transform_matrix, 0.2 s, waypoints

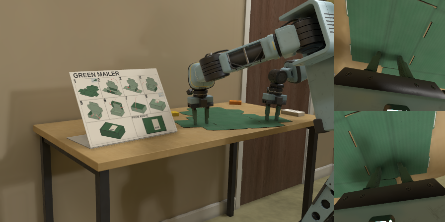R 443 -140 17, 3 7 -100, -32 -95 -8, 45. L 573 215 17, -2 -6 -100, -34 -94 7, 46. Base. Camera -673 1368 379, 78 -60 -18, -60 -80 1
right matrix: 0.948 -0.316 0.033 0.443 -0.318 -0.946 0.070 -0.140 0.009 -0.077 -0.997 0.017; gripper: 0.045
left matrix: 0.942 -0.336 -0.020 0.573 -0.336 -0.940 -0.064 0.215 0.003 0.067 -0.998 0.017; gripper: 0.046
base: 0.000 0.000 0.000

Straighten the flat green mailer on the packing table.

right matrix: 0.960 -0.278 0.029 0.430 -0.280 -0.956 0.084 -0.154 0.004 -0.089 -0.996 0.013; gripper: 0.046
left matrix: 0.954 -0.297 -0.035 0.542 -0.299 -0.952 -0.072 0.208 -0.012 0.079 -0.997 0.013
